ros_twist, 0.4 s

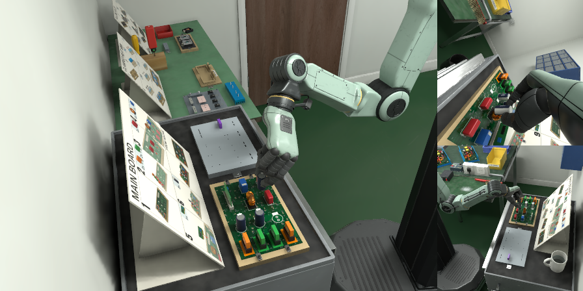R 560 258 81, 53 11 -84, -21 98 0, 6, tips 20 38 148, 22 73 150, 8 54 76, -14 52 67. Camera 639 934 710, 2 -79 -61, -100 3 -8

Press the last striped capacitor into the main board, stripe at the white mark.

twist: {linear: {x: -0.030, y: 0.065, z: -0.014}, angular: {x: -0.01, y: 0.01, z: 0.72}}
gripper: {position: 0.000}
thumb: {thumb_x: 0.000, thumb_y: 0.000, thumb_z: 0.000}
index: {index_x: 0.000, index_y: 0.000, index_z: 0.000}
middle: {middle_x: 0.000, middle_y: 0.000, middle_z: 0.000}
ring: {ring_x: 0.000, ring_y: 0.000, ring_z: 0.000}
